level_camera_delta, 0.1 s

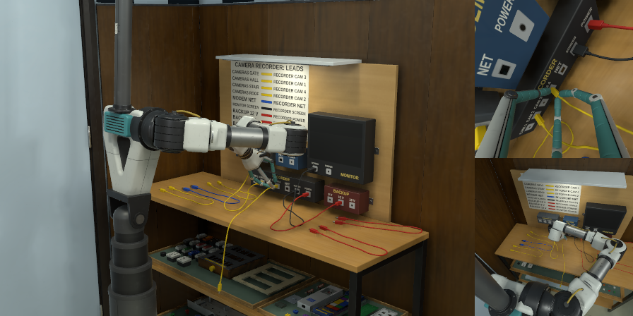R 136 647 2324, 52 72 47, -53 70 -48, 18, tips 0 -14 200, 9 14 199, -7 14 199. Base. Camera 717, 0 23 97, 100 1 0

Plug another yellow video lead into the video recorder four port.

R507498505501500499485t500501500i492491497m507489497 B500500500
